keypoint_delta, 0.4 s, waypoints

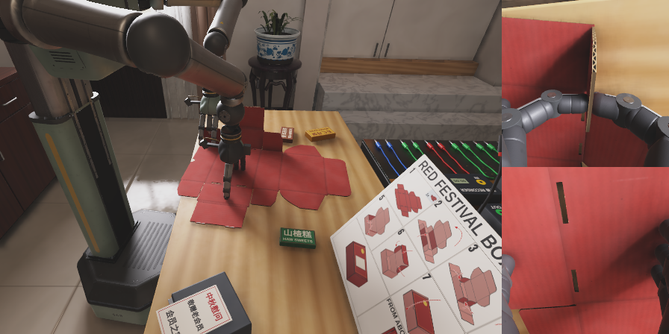R -45 569 730, 0 100 1, 16 -1 99, 126, tips 0 -75 144, 23 71 147, 0 71 147, -23 71 147. L -127 531 956, 0 100 -5, 16 5 99, 0, tips 0 12 128, 23 -79 144, 0 -4 127, -23 -79 145. Base. Camera 586, 1 58 81, 100 -3 0

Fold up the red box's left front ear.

R499517499501499510497502485t500505502i500499501m500499500r500499501 L520500495499499501499499501t500490494i500500500m500514492r500501500 B500500500
